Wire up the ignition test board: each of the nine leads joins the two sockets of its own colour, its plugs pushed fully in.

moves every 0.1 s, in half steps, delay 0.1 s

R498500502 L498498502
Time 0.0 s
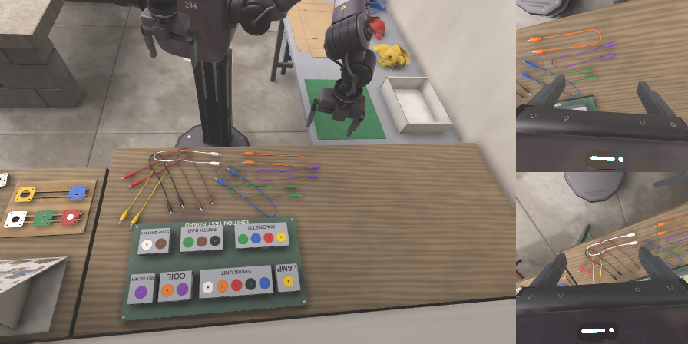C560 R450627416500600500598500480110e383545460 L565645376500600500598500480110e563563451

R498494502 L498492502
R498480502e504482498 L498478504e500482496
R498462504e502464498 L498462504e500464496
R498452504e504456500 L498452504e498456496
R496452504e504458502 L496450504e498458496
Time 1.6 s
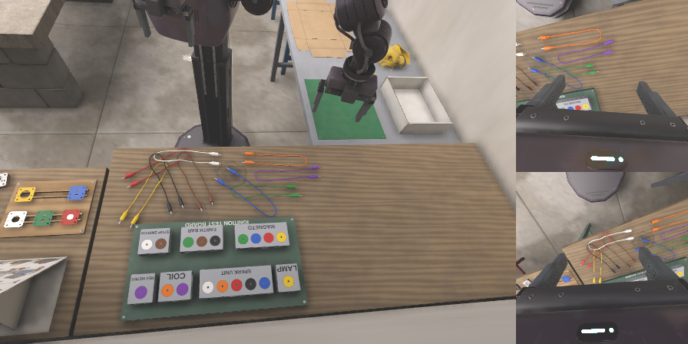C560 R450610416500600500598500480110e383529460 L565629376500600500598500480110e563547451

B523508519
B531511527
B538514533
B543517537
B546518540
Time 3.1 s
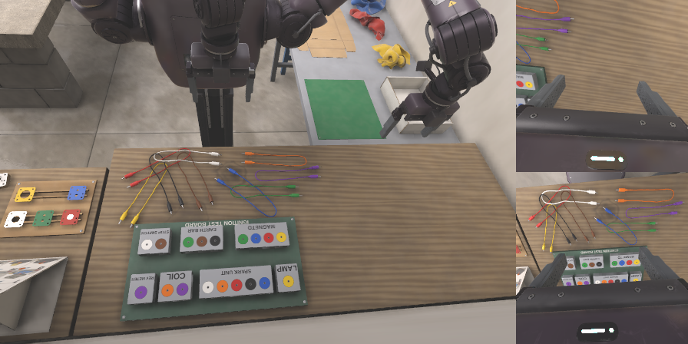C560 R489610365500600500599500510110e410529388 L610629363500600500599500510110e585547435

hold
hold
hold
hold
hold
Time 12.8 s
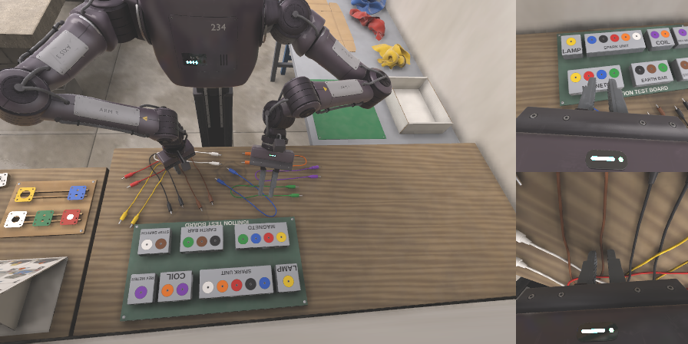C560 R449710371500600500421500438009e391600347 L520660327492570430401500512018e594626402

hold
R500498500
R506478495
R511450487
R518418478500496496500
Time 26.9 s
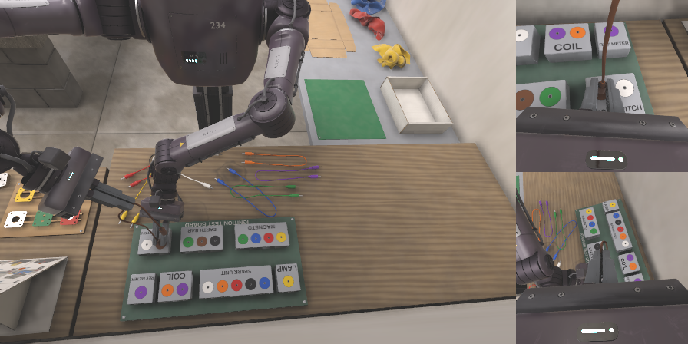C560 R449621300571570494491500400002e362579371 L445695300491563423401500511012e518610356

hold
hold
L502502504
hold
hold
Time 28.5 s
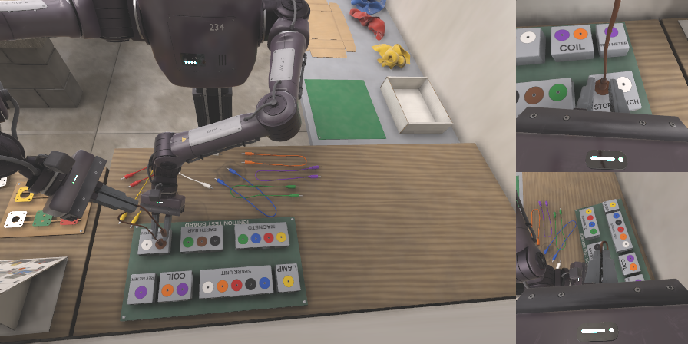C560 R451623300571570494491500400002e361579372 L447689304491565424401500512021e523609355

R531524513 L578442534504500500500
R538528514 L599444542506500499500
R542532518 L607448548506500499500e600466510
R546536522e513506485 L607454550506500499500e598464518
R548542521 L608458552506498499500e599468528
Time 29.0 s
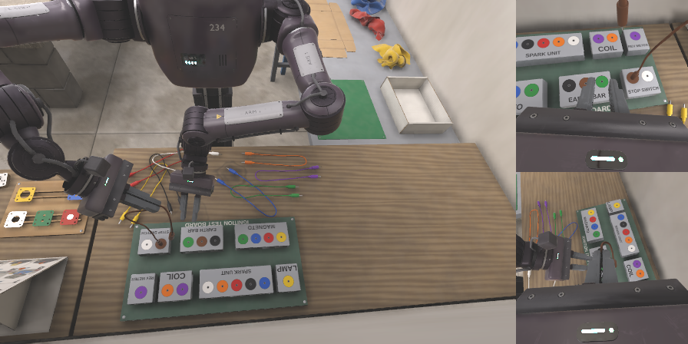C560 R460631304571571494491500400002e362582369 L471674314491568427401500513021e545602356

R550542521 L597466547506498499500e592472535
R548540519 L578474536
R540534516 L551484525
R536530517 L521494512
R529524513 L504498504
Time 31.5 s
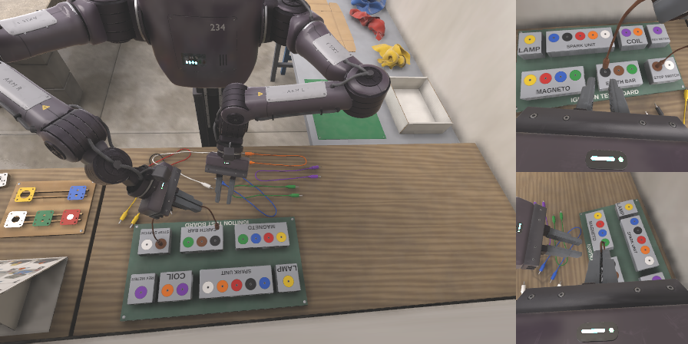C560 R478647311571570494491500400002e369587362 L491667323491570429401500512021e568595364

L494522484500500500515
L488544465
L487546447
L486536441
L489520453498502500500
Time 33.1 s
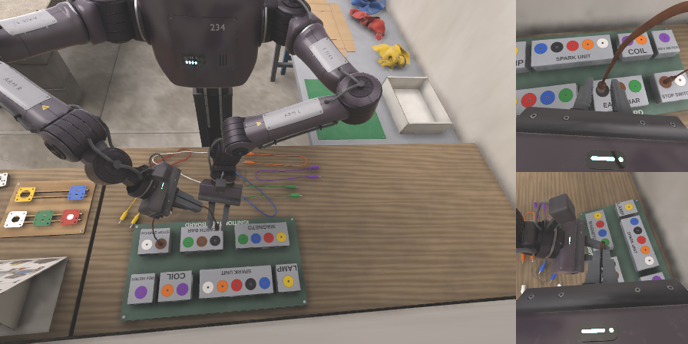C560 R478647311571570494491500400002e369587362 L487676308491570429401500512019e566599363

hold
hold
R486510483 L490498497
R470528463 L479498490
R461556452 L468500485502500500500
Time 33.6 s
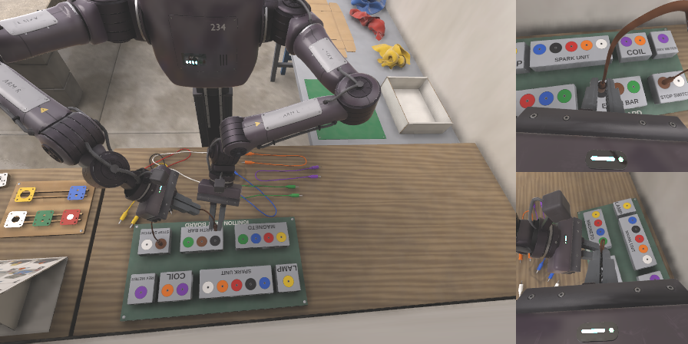C560 R476648308571570494491500400002e369587362 L486676307491570429401500512011e565600363

R458580446 L464502483e462500482
R461594448 L466508485502500500500
R463600455 L471514487
R468602461 L477520492
R472598463 L488524497502500500500
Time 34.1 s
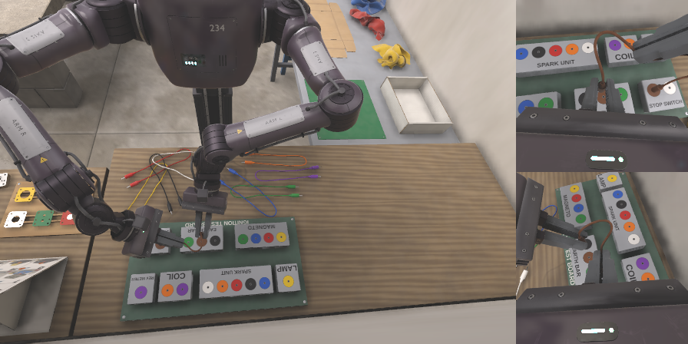C560 R465673294571570494492500400002e372596358 L477679302491571430401500512011e555601359

R477584470 L496522500
R484562479 L498518502
R493532491 L500510502
hold
R502496504 L502498504
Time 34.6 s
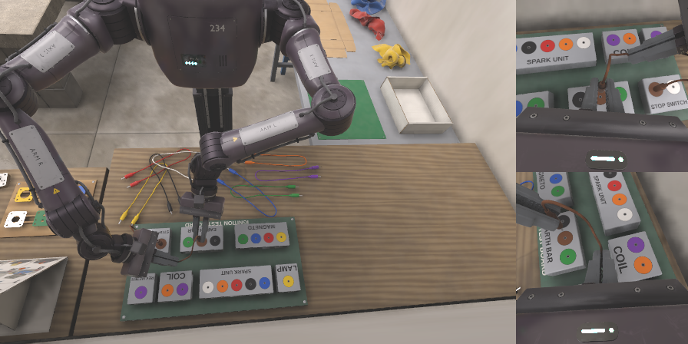C560 R461690287571570494491500400002e378605354 L475684301492572431401500512011e552604358

hold
hold
hold
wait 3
R502498502500500500516 L501510510
R502498502 L502524516
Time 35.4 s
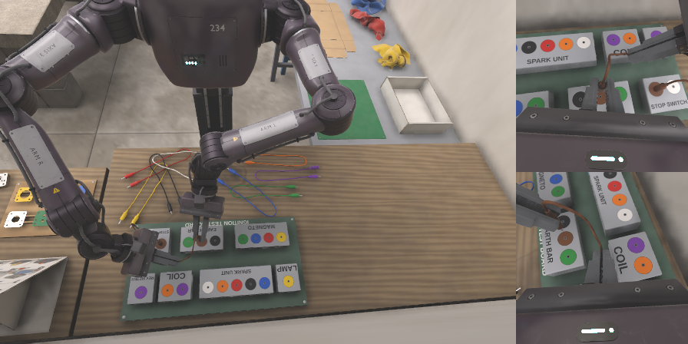C560 R461690287571570494491500400002e378605354 L475684301492572431401500512011e552604358

L503526514
R502498504 L503520506
L502518502
R498492502 L500516500
R480470504 L500518502
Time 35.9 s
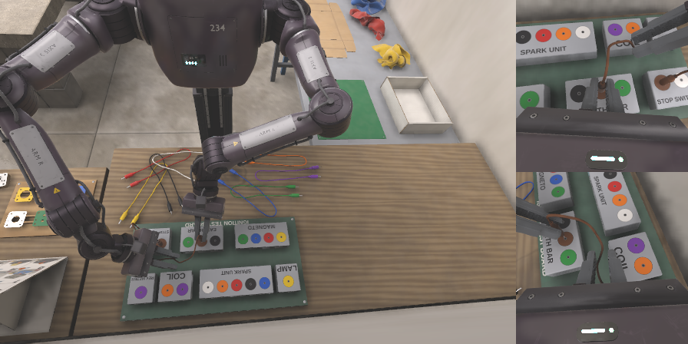C560 R461690287571570494491500400018e378605354 L476690303492572431401500512011e552607358

R467450507 L500520504
R475460507 L502516504
hold
R502500500
hold
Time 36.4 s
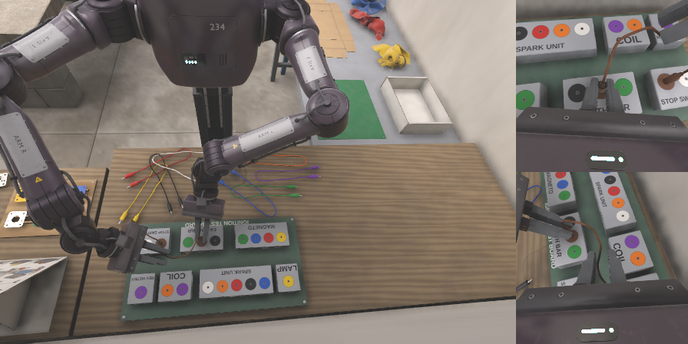C560 R456682288571570494491500400018e374601357 L475693303492571430401500512011e551608358

hold
hold
R494470505500502502500 L502516504
R486438505500508504500 L502522504
R477414512503532508500e456456539 L502530504
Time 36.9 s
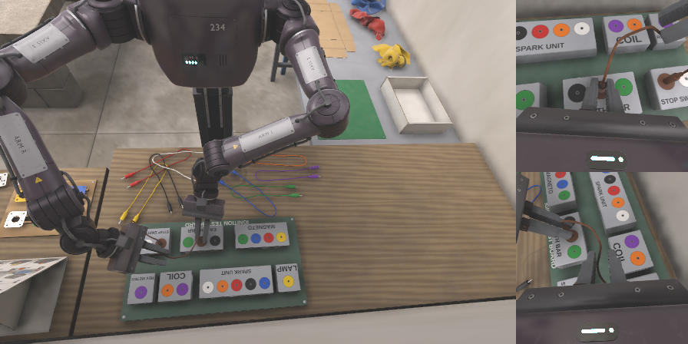C560 R455680288570571494491500400018e373600357 L475693303492571430401500512011e551608358

R468408523505554512500 L502536504
R461416534505566510500 L503530506504500500500
R458436542503570508500 L502528504
R455460551500572504500 L502516504
R450480559496572500500 L502504504
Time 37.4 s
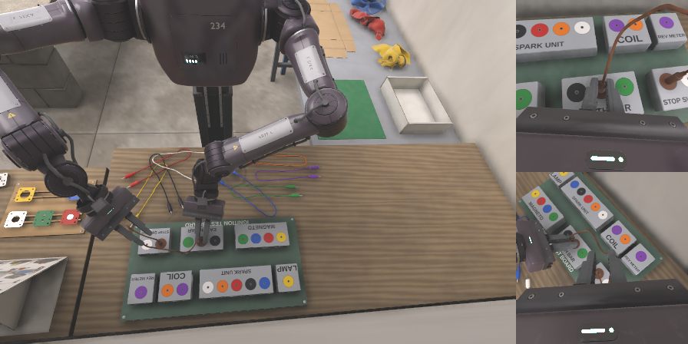C560 R446658296554576464444500417018e357591374 L475695303492569428401500511011e550609358

R447500570494572497500 L502500504
R448514580491568493500
R455522575491550495500
R468524558494530497500
R485516530496514498500 L500500504
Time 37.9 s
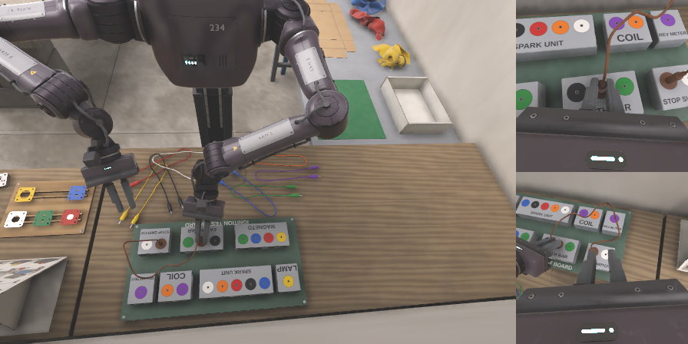C560 R431658314524572435406500465018e347596392 L475695303492572431401500512011e551609358

R497506510
hold
hold
hold
hold
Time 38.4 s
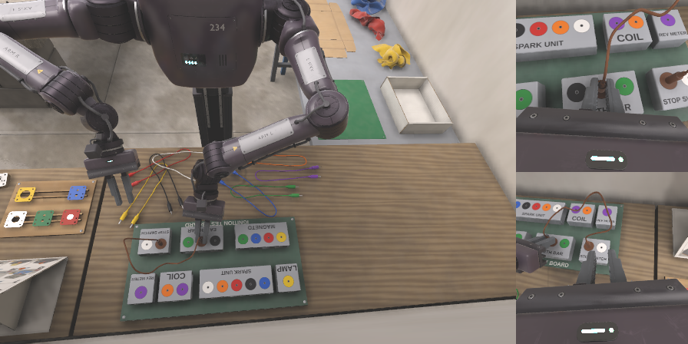C560 R429661318521570432404500471018e346597396 L475695303492572431401500512011e551609358

hold
L502500504500500500510
L502500504500500500509
hold
hold
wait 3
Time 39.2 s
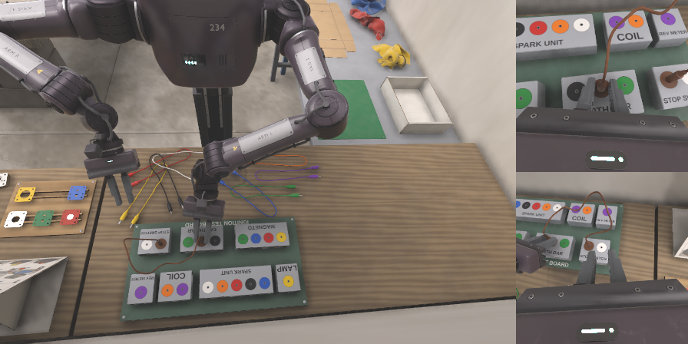C560 R429661318521570432404500471018e346597396 L475695303492572431401500512020e551609358

hold
R502494502 L503488508
R504486500 L504470518
R512480495500502500500 L513458525e518482502
R521480488 L529460527502502500500e533474507
R528484481500504500500 L554464533504506498500
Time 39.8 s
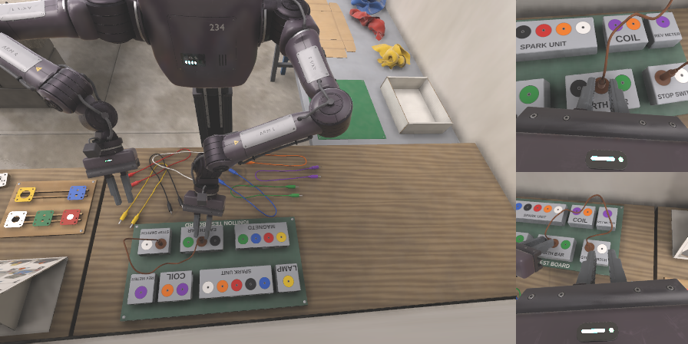C560 R430659317521571432404500471018e346596394 L476690306492572431401500512020e553607358

R532490479500506500500e528478435 L581470544508510495500
R532492479500506500500 L594474553511514493500
R532496481500506502500 L598476559513516493500
R530498483500506502500 L596480559513518491500
R528500481500506500500 L596482559513520491500
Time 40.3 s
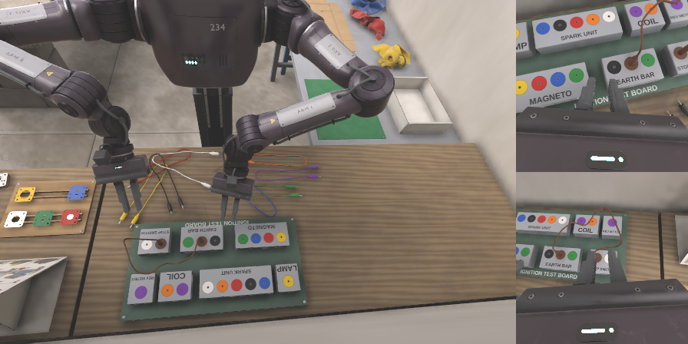C560 R438656311517571432403500476018e354591378 L497682318488577438403503522020e576597370

R528502479500508500500 L598486559515524492500
R530502479500508500500 L598486557515524492500
R530502481500506500500 L598486557515524492500e564494620
R528502481500506500500 L598488559515526492500e551500626
R528504479498508500500 L596488559515526492500
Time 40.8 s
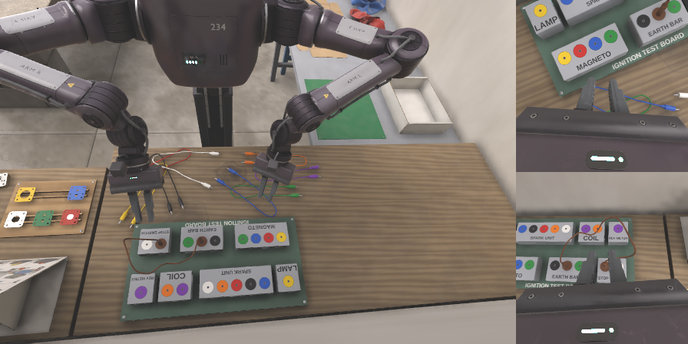C560 R446657304513571431402500482018e365589365 L524677334483586452410506544020e599592401

R528504479498508500500 L596488559514524495500
R528506479500506500500 L596490559514524495500
R526506479500506500500 L598490557514522495500
R526506479 L598490557512520497500
R524506480500504500500 L598490557510516497500
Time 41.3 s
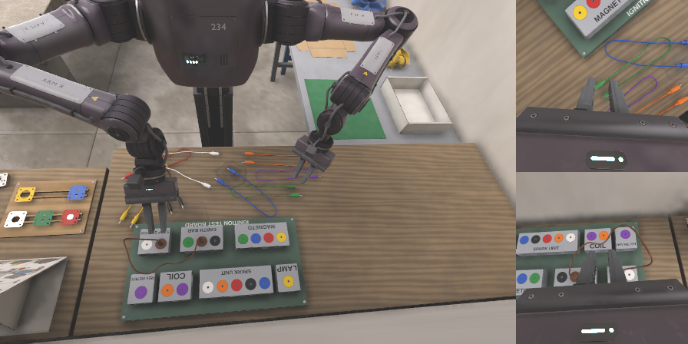C560 R454659298508571430401500489018e376589355 L551674350477592468423503564020e605599435

R522504484 L588492554508512497500e486526562
R517504488500502500500 L570494541506508497500e490514539
R509502491 L545496528e494502521
R502500496 L519498512e499496506
hold
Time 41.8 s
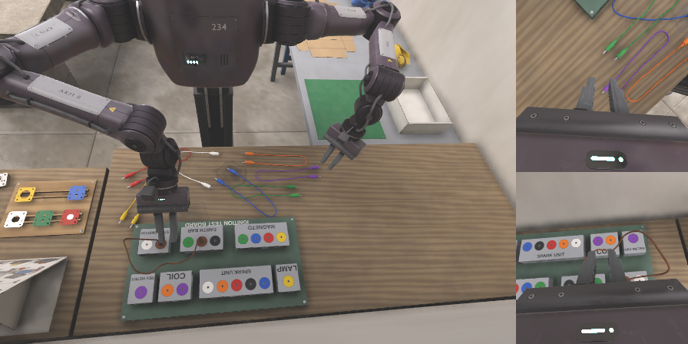C560 R460660294506571430400500491018e384590351 L571673362475594476430500572020e601605452

hold
hold
hold
hold
R496498504 L496498502
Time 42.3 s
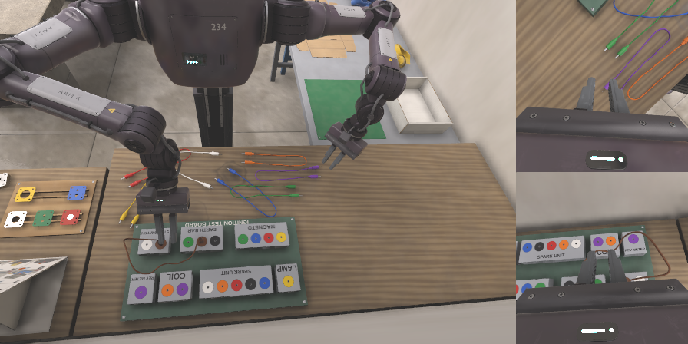C560 R460660293506571430400500491018e384589351 L572673362475594476430500572020e601605452

hold
hold
hold
hold
L486506521500508496497e500490502
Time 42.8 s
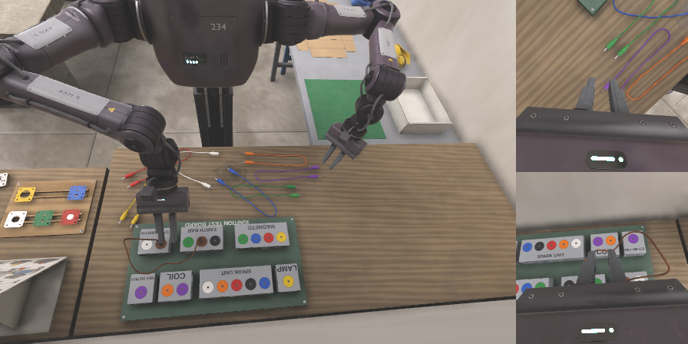C560 R460660294506571430400500491018e384589351 L572673362475594476430500572020e601605452

L472516543501518490500e497486512
R496498502 L460528564504532481500e497492510
L455538575508546475500
L455546575511552473500
L459552568513554473500
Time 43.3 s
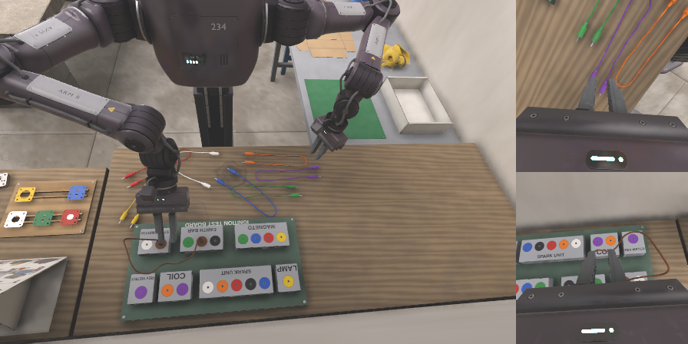C560 R460660294506571430400500491018e384589351 L563680377485598486454506589017e600602454

L462564564514552477500
L464572560512546481500
L471574547509528489500
L479572534504512496500
L488564523502504498500
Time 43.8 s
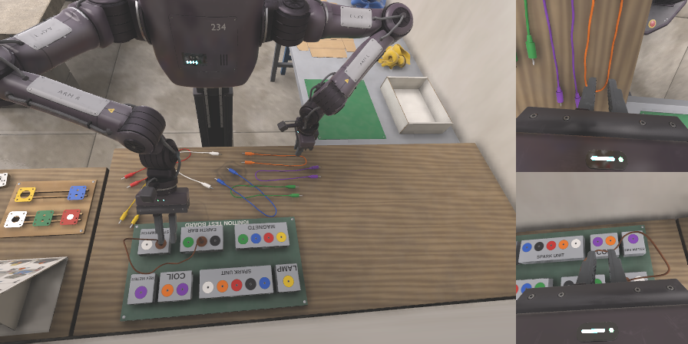C560 R460660293506571430400500491018e384590351 L554699392499600500492500600017e604600439

L493550515
L497532506
L496518502
hold
L498500502
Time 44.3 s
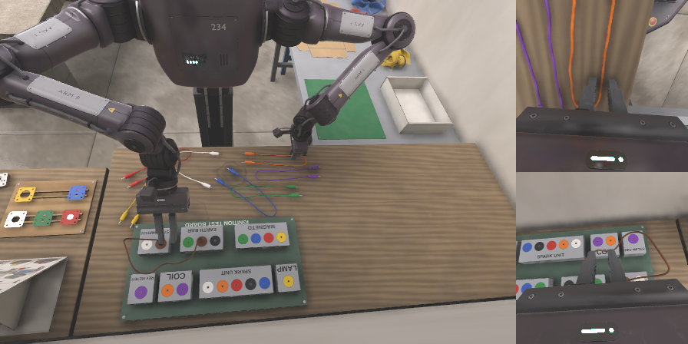C560 R460660293506571430400500491018e384589351 L553710394500600500493500600017e605601432

hold
hold
L498502502500500500483
hold
hold
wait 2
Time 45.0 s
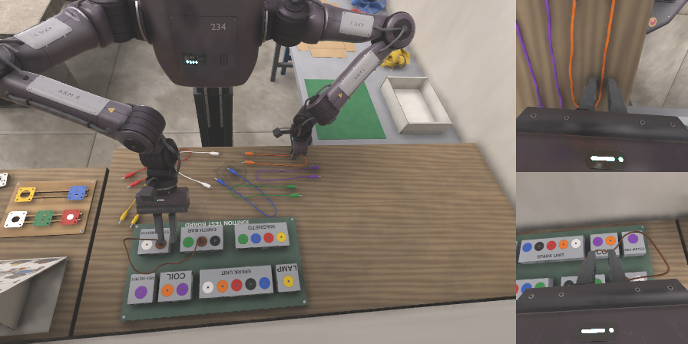C560 R460660293506571430400500491018e384590351 L553710394500600500493500600009e605601432

hold
L495488488
L485466471
L473438452498500502500
L461410432498498504500
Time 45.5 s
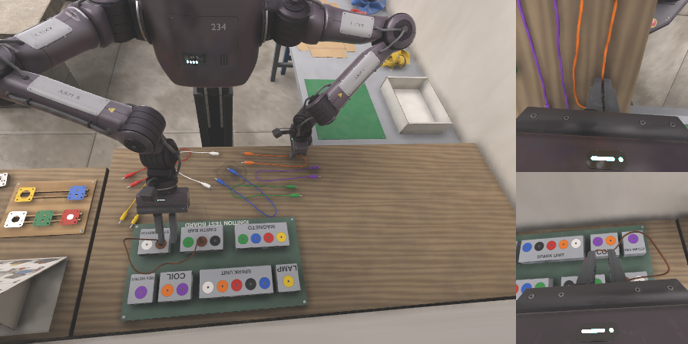C560 R460660293506571430400500491018e384590351 L551707391500600500493500600002e605601430

L454394420499498508500
L453390416497498512500
L453390416497496514500
L454392418496494519500e491468455
L454392418494496523500e490464465
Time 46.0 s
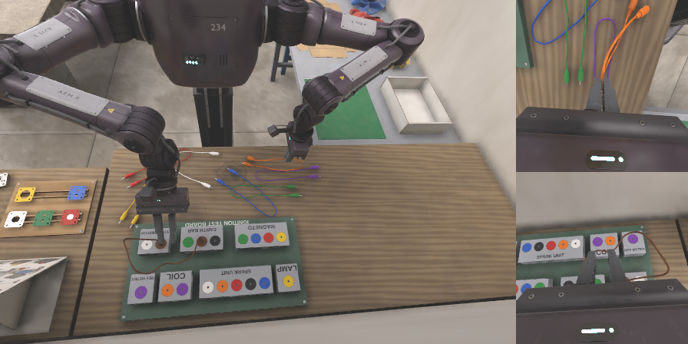C560 R460660293506571430400500491018e384590351 L540679369491600497490502600002e603597415

L453390416494496525500
L453390416496494522500e486462457
L453392416496494522500e480448458
L458392426494496523500e481448472
L468390443494496523500e486462485
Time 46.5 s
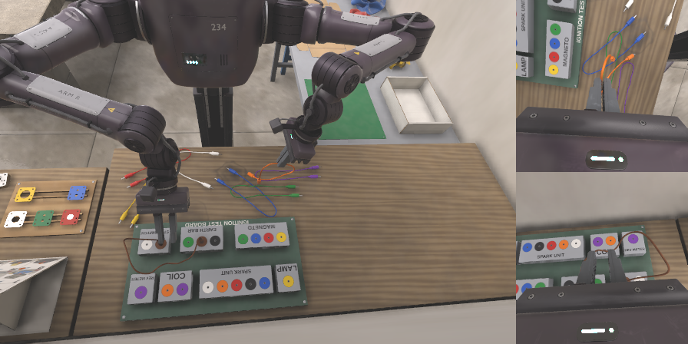C560 R460660293506571430400500491018e384589351 L528649346470595492484503599002e600586405

L476390464496494522500e491476493
L482392480496494522500e496480502
L482392482496496522500e495470507
L478392476496496524500e490470499
L471404467496496522500e486478485
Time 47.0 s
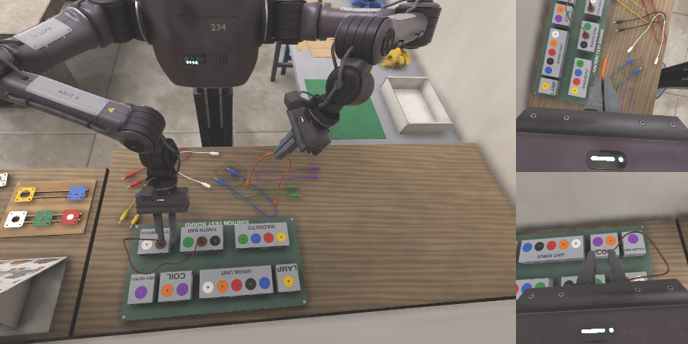C560 R460660294506571430400500491018e384589351 L522619335451586487479503598002e598577405

Re502494500 L462428460498496522500e485486475
L455456452498496522500
L450482445498496518500
R498500504 L443494435497496514500
L437498428497498510500
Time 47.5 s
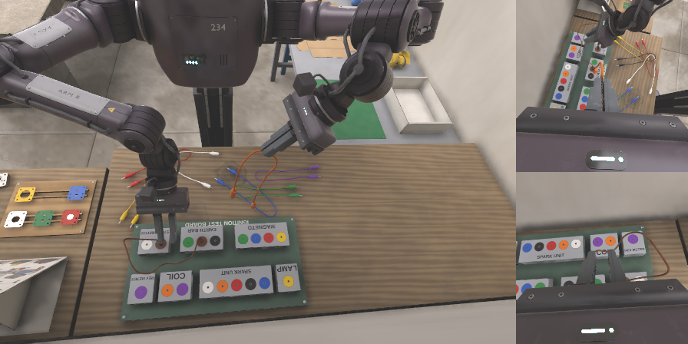C560 R460660293506571430400500491018e384589351 L512603322435574483475500597002e594573398

L434500424497498506500
L432500424
L432500424
L432500422
L437500428
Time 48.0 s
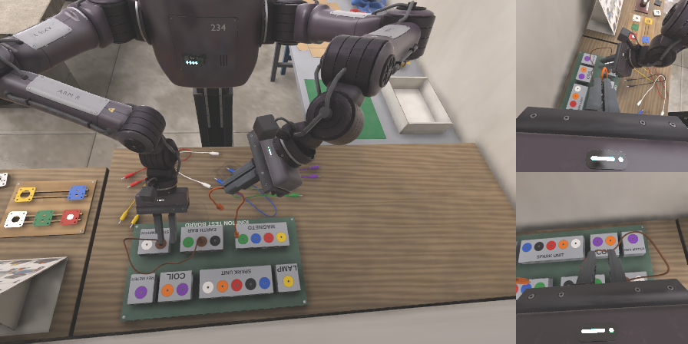C560 R460660293506571430400500491018e384589351 L494602301432571482474500597002e579570380

L441498434
L450498443
L457498450
R510502501 L464498459
R528508497 L469498467
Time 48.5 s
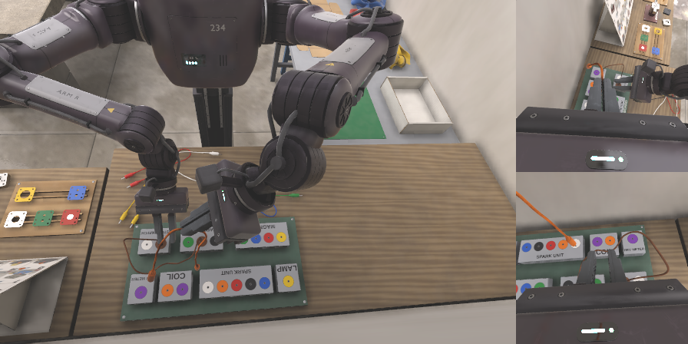C560 R459660293506571430400500491018e384589351 L479603282432571482474500597002e558567367

R550514493 L477500474
R567520489 L486500483
R569520489 L493498491
R558516492
R536508496
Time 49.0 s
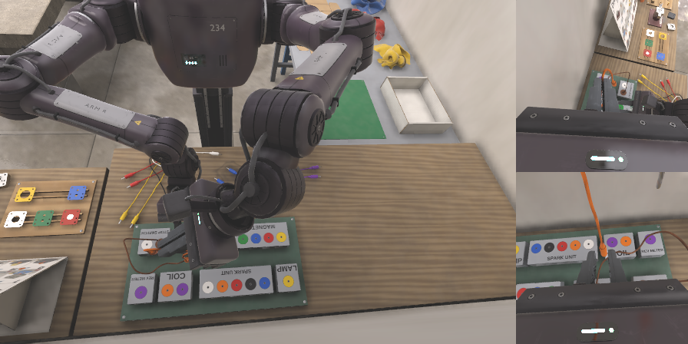C560 R473665291506571430400500491018e397592346 L473603275432571481474500597002e546566363

R514502503
hold
R498498502
hold
hold
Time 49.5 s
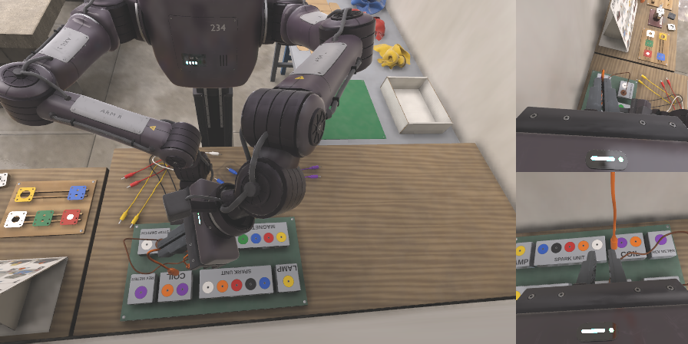C560 R477666290506571430400500491018e402593344 L473602275432571481474501597002e546566363

hold
R502500504 L503502506
hold
R500498502
hold
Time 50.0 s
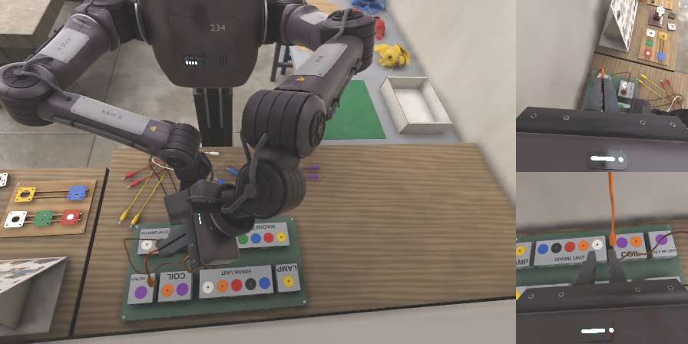C560 R478667290506571430400500491018e402593344 L473603275432571481474501597002e547566363

hold
hold
hold
hold
hold
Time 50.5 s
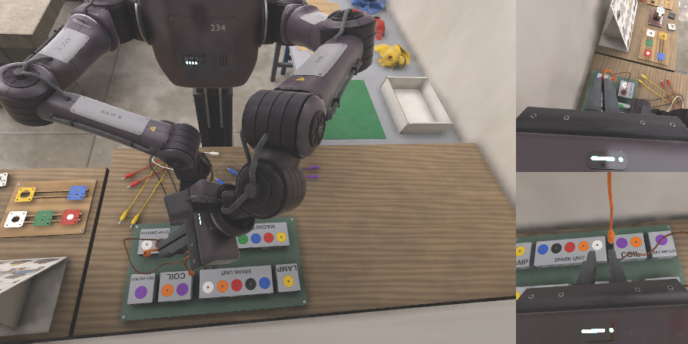C560 R478667290506571430400500491018e402593344 L473603275432571481474501597002e547566363

hold
hold
hold
hold
hold
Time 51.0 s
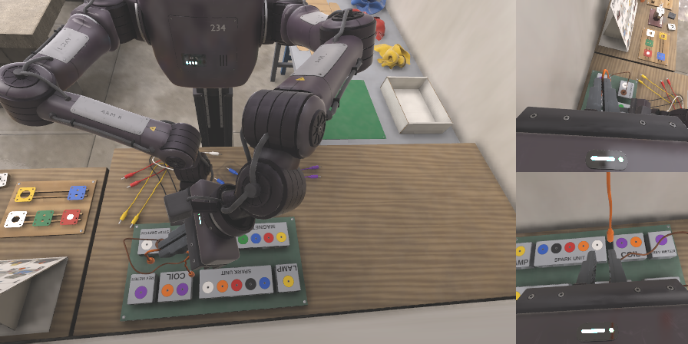C560 R478667290506571430400500491018e402593344 L473603275432571481474501597002e547566363

hold
hold
hold
hold
hold
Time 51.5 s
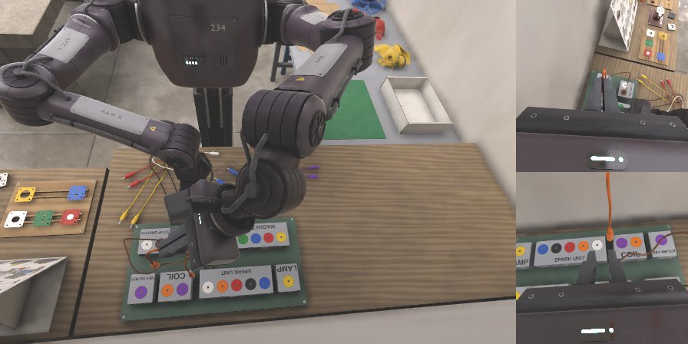C560 R478667290506571430400500491018e402593344 L473603275432571481474501597002e547566363

hold
hold
hold
hold
hold
